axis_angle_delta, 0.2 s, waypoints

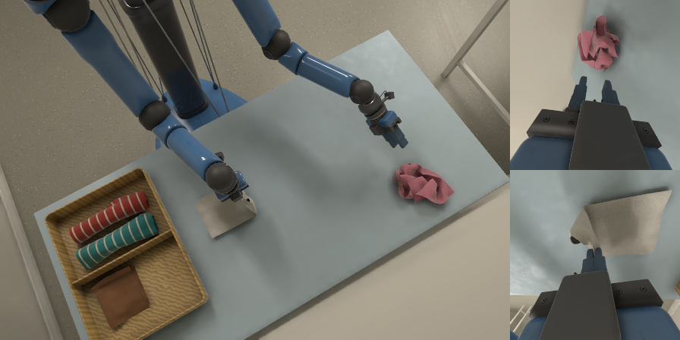R 597 -45 108, 0 14 -99, 0 -99 -14, 3. L 711 497 105, 77 28 -57, -54 -19 -82, 31. Base. Camera 932 -107 1318, -29 12 -95, 49 87 -4

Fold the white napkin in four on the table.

right position: 0.0 -2.5 -0.5; rotation: 1.00 -0.04 0.01 4.4; gripper: 0.0
left position: 0.0 0.0 0.0; rotation: 0.14 0.48 -0.87 0.4
base: 0.0 0.0 0.0
